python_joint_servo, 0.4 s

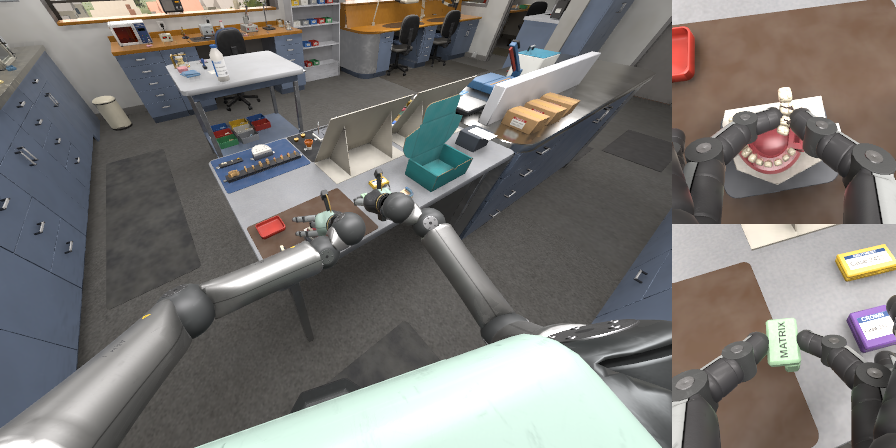R joints 10 29 -8 113 -28 -60 140, 661 -283 974, 82 -1 -57, 0 -100 3, 18, tips 0 -20 145, 23 78 145, 0 16 146, -23 78 145. L joints 52 0 -83 86 23 -94 151, 615 -110 955, 75 13 -64, 11 -99 -6, 3, tips 0 12 144, 23 -84 143, 0 -8 145, -23 -84 143. Torso joints 770. Base. Camera 130 -24 1498, 63 -18 -75, -27 -96 0
right.servo_j([0.183, 0.513, -0.137, 1.975, -0.488, -1.046, 2.445])
right.gripper.move(0.018)
right.move_thumb(0.000, -0.020, 0.145)
right.move_index(0.023, 0.078, 0.145)
right.move_middle(0.000, 0.016, 0.146)
right.move_ring(-0.023, 0.078, 0.145)
left.servo_j([0.912, 0.000, -1.442, 1.507, 0.403, -1.644, 2.632])
left.gripper.move(0.003)
left.move_thumb(0.000, 0.012, 0.144)
left.move_index(0.023, -0.084, 0.143)
left.move_middle(0.000, -0.008, 0.145)
left.move_ring(-0.023, -0.084, 0.143)
torso.move(0.770)
base.move(0.000, 0.000, 0.000)

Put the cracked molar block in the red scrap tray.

right.servo_j([0.182, 0.514, -0.136, 1.975, -0.488, -1.045, 2.446])
right.gripper.move(0.003)
right.move_thumb(0.000, -0.009, 0.141)
right.move_index(0.023, 0.078, 0.146)
right.move_middle(0.000, 0.000, 0.140)
left.servo_j([0.901, 0.161, -1.378, 1.616, 0.393, -1.619, 2.542])
left.gripper.move(0.000)
left.move_thumb(0.000, 0.001, 0.139)
left.move_index(0.023, -0.079, 0.145)
left.move_middle(0.000, 0.009, 0.137)
left.move_ring(-0.023, -0.079, 0.145)
